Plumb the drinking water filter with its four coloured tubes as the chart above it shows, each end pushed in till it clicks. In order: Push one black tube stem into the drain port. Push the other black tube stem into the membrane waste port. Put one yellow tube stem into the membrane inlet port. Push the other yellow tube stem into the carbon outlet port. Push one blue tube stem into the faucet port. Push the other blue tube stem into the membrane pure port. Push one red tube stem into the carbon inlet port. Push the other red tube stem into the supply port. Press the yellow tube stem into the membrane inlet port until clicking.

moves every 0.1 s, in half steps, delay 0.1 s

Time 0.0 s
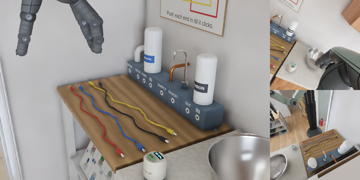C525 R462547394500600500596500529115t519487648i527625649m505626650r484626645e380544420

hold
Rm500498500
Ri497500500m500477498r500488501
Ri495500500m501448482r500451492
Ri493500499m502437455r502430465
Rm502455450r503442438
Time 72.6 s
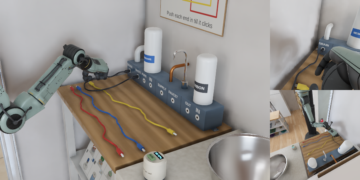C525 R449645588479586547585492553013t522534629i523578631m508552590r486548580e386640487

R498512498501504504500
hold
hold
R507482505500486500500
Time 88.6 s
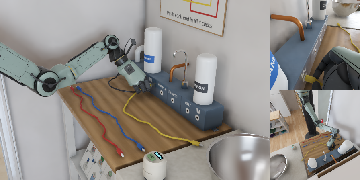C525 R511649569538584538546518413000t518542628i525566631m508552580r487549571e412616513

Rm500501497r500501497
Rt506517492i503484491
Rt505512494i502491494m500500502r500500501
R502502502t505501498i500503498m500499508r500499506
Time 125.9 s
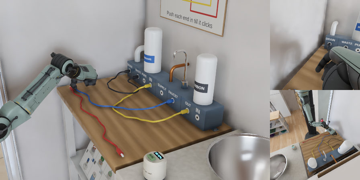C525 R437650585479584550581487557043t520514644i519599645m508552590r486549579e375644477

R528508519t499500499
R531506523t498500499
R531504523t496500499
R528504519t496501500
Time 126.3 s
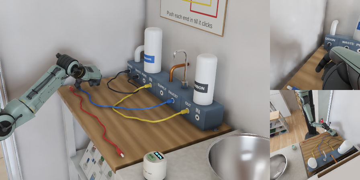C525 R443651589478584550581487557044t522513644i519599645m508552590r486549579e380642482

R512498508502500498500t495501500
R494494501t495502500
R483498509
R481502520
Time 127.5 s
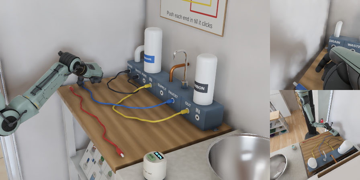C525 R442651595479584550581487557041t519516643i519599645m508552590r486549579e381641485

Rt499500500
hold
R498500502500502500500t499501498i500498497
R493474495498510502500t501504491i501494491
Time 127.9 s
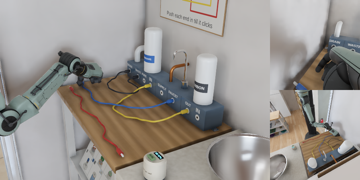C525 R442651595479584550581486557040t519516642i519599645m508552590r486549579e381641485

R486448488499522504500t503507487i502492487
R476450480497534507500t504508489i503491489
R471472475496540509500t502509495i502491495
R478510480496532509500t501509499i501491499
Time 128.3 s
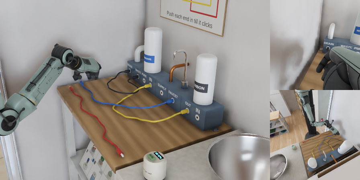C525 R438642592485584552591491541026t522525629i522588631m508552590r486549579e377642485

R490540490497518505500i500495500
R497534496i500495500
R500512498t500500499
Rt500500499i500497500
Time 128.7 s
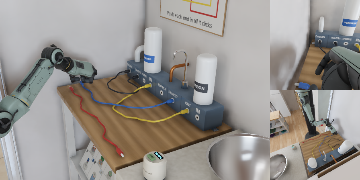C525 R436648590489585552595495529015t522532629i523581631m508552590r486549579e375643483

Rt500502500
R499502504t500501500i500497499m500500499
R493514520500492500500t500501500i500500499m499500500
R488526535500482500500t500501500i500501500
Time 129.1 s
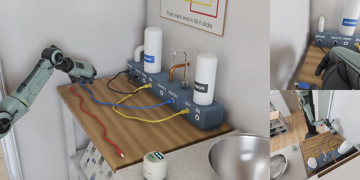C525 R436648591489585552595495530012t522534629i523577631m508552589r486549579e375643483

R487530531500484502500
R492528520500490502500
R496528509m501500500
R498526502
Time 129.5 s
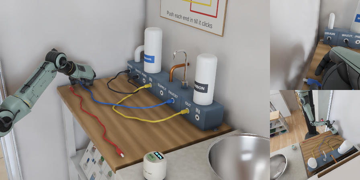C525 R433654597483585550592495540012t522534629i523578631m507552590r486549579e376642484

R500516498
R500512498
hold
Rt498499501
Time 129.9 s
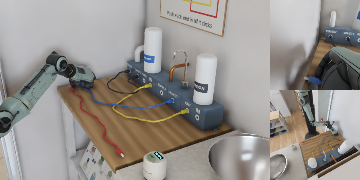C525 R433656597482584551592495540011t524535628i523578631m508552590r486549579e375643484

Rt498500501i500498500
Rt498503501i500495500
hold
Rt499503501i501495500
Ri501495500
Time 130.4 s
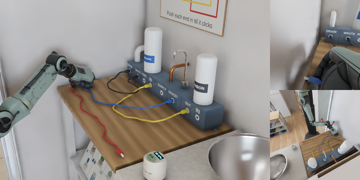C525 R433656597482584551592495540007t524537628i524574631m508552589r486549579e375643484

Rt498502501i500495500
Rt498502501i500495500
Rt498498501i500498500
Rt499505498i501494497m500500499r500500499
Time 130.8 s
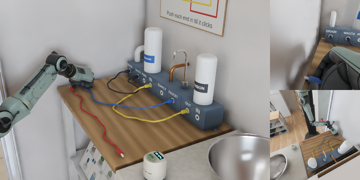C525 R433656597482584551592495540003t524539628i524569631m508552589r486549579e375643484

Rt500512495i503488493m500500496r500500496
Rt500518492i503484490
Ri503484491m500500496r500500496
Rm500500496r500500497
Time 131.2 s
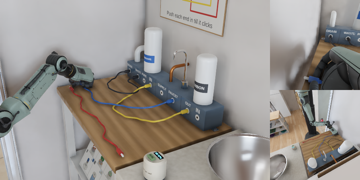C525 R433657597482584551592495540001t524539627i527567630m508552586r486549576e375643484

Rm500500496r500500497
Rm500500496r500501497
Rm500500496r500501497
R502506500
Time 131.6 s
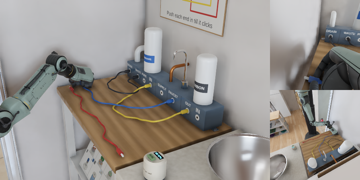C525 R433657597482584551592495540001t524540627i525567630m508552581r486549572e375643484

R504486499m500500497r500501497
R506464499
R515456495500510500500m500501498r500501498
R528464487500522502500t501513494i502488493m500501498r500501498
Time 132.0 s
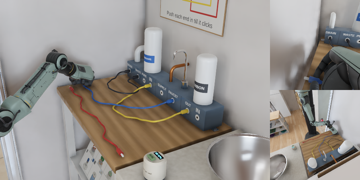C525 R434652597483585551592495539001t523540628i525567630m508552577r486550568e377642486

R545472479503534506500t501510496i502491495m500501498r500502498
R563476476501546508500t501512495i502489494m500501499r500501499
R571474475501550508500t502514494i503488493
R572476472501552508500t502515493i503486492
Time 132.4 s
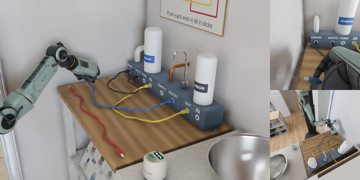C525 R446645592494583555599500511002t523540628i525567630m508554575r486552567e380640490

R572482472501552508500t502517491i502485490
R572486472501552508500
R572490474501554508500t503519491i503483490
R572496474500554508500
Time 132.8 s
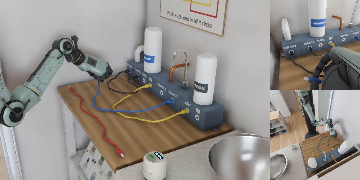C525 R460642587509582556597506477002t523540628i527567630m508554575r486552567e384638495

R572504474500552508500
R572508474501552508500
R571510477501552508500
R569510479500550508500
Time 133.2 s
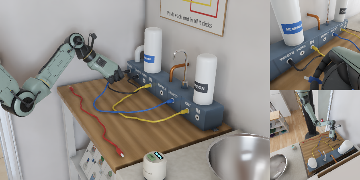C525 R479643580526583550577513437001t523540629i525567631m508554575r486552567e394630506

R560512485499544506500
R551512492501536504500
R548516505501526504500
R548520515501520504500
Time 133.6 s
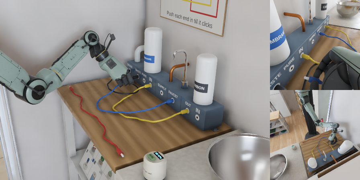C525 R491645577536584541555517418001t523540629i525567631m508554575r486552567e401623513

R542516519
R534508518500504500500
R518500509
R504498501
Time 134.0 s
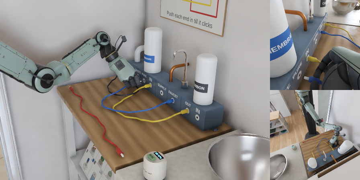C525 R501649581538584538547518413001t523540629i525567631m508554575r486552567e409614519

Rt501517492i503484491
Rt501512495i503488494
Rt501509496i502491495
R502498502i500491495
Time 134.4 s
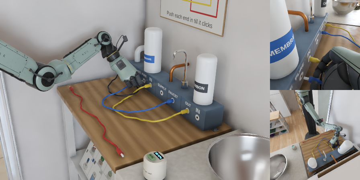C525 R501649581538584538547518413001t522540629i527567631m508554575r486552567e408614519

R504498501
R506498501
R509500502
R509500504
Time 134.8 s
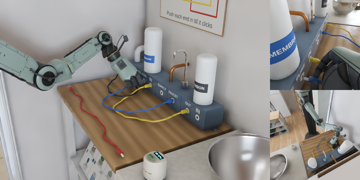C525 R502648582538584538547518413001t522540629i525567631m508554575r486552567e409613520

R507500505
R507498503
R507498505t502511495i501489495r500500501
R507500505t503513494i502488493
